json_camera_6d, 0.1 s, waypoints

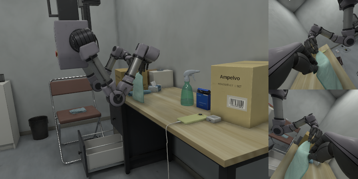R 41 -125 1352, -13 75 65, -20 -66 72, 0, tips 14 39 125, 21 53 126, 5 50 126, -11 47 122, -28 48 109. L -4 -144 1465, 26 92 -30, -42 39 82, 0, tips 14 -37 125, 21 -50 125, 5 -51 125, -11 -47 122, -28 -48 109. Base. Camera 1108, -6 -98 -19
{"right": {"position": [0.041, -0.125, 1.352], "rotation": [-0.970, 0.037, -0.239, -0.203, -0.660, 0.723], "gripper": 0.000, "thumb": [0.014, 0.039, 0.125], "index": [0.021, 0.053, 0.126], "middle": [0.005, 0.050, 0.126], "ring": [-0.011, 0.047, 0.122], "little": [-0.028, 0.048, 0.109]}, "left": {"position": [-0.004, -0.144, 1.465], "rotation": [-0.870, 0.082, -0.486, -0.421, 0.390, 0.819], "gripper": 0.000, "thumb": [0.014, -0.037, 0.125], "index": [0.021, -0.050, 0.125], "middle": [0.005, -0.051, 0.125], "ring": [-0.011, -0.047, 0.122], "little": [-0.028, -0.048, 0.109]}, "base": [0.000, 0.000, 0.000]}

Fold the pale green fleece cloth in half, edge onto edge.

{"right": {"position": [0.065, -0.096, 1.368], "rotation": [-0.968, 0.037, -0.248, -0.208, -0.669, 0.714], "gripper": 0.001, "thumb": [0.016, 0.058, 0.119], "index": [0.020, 0.041, 0.122], "middle": [0.005, 0.045, 0.124], "ring": [-0.011, 0.048, 0.122], "little": [-0.028, 0.049, 0.109]}, "left": {"position": [0.020, -0.116, 1.479], "rotation": [-0.871, 0.077, -0.485, -0.418, 0.402, 0.815], "gripper": 0.000, "thumb": [0.016, -0.056, 0.118], "index": [0.020, -0.042, 0.122], "middle": [0.005, -0.048, 0.124], "ring": [-0.011, -0.048, 0.122], "little": [-0.028, -0.049, 0.109]}, "base": [0.000, 0.000, 0.000]}
